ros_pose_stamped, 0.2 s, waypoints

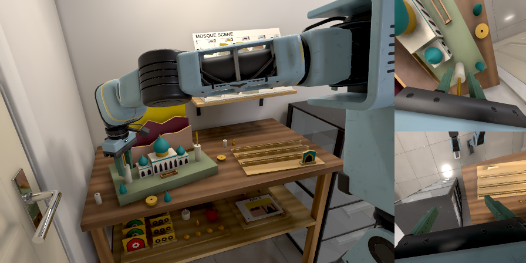R 341 -132 279, 0 0 -100, 0 100 0, 110. L 372 695 90, -1 0 -100, -82 57 0, 35. Base. Camera -337 633 513, 88 -23 -41, -28 -96 -5
right_pose: {position: {x: 0.3407, y: -0.1317, z: 0.2789}, orientation: {x: 0.000, y: 1.000, z: 0.000, w: 0.000}}
right_gripper: {position: 0.1100}
left_pose: {position: {x: 0.3723, y: 0.6949, z: 0.0900}, orientation: {x: 0.463, y: -0.886, z: 0.000, w: 0.003}}
left_gripper: {position: 0.0346}
base: {forward: 0.0000, left: 0.0000, turn_left: 0.000}

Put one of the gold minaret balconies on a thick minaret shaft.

right_pose: {position: {x: 0.3408, y: -0.1320, z: 0.2790}, orientation: {x: 0.000, y: 1.000, z: 0.000, w: 0.000}}
left_pose: {position: {x: 0.3727, y: 0.6945, z: 0.1124}, orientation: {x: 0.463, y: -0.886, z: 0.000, w: 0.003}}
base: {forward: 0.0001, left: 0.0000, turn_left: 0.000}
